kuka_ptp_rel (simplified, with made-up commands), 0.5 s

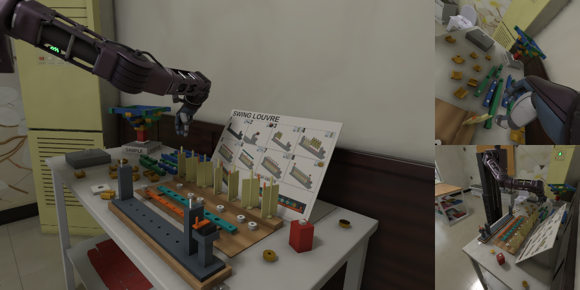R joints 57 28 -54 55 90 -71 -66, 578 -133 962, -1 1 -100, 21 98 0, 32, tips 12 17 104, 20 62 105, 5 62 105, -8 34 56, -18 33 50. Torso joints 797. Base. Camera 34 -905 1143, 66 71 -23, 74 -68 2

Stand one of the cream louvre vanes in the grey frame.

PTP_REL {A1 0.34, A2 0.38, A3 -0.15, A4 0.95, A5 0.09, A6 -0.26, A7 0.86}
GRIP(32.4)
SET_torso({t1 -30.2})
